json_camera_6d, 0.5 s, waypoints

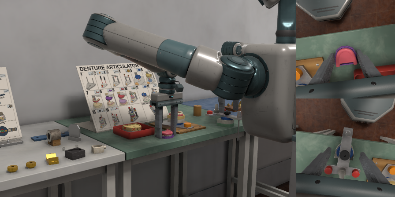R 356 45 1622, -1 99 17, -79 10 -60, 82. L 72 140 1454, -1 98 17, -78 10 -61, 62. Base. Camera 1220, 1 -99 -17
{"right": {"position": [0.356, 0.045, 1.622], "rotation": [0.609, 0.142, -0.780, -0.793, 0.097, -0.602], "gripper": 0.082}, "left": {"position": [0.072, 0.140, 1.454], "rotation": [0.621, 0.140, -0.771, -0.784, 0.103, -0.612], "gripper": 0.062}, "base": [0.000, 0.000, 0.000]}

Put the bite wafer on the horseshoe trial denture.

{"right": {"position": [0.356, 0.045, 1.622], "rotation": [0.609, 0.142, -0.780, -0.793, 0.096, -0.602], "gripper": 0.082}, "left": {"position": [0.074, 0.107, 1.455], "rotation": [0.621, 0.140, -0.771, -0.784, 0.102, -0.613], "gripper": 0.052}, "base": [0.000, 0.000, 0.000]}
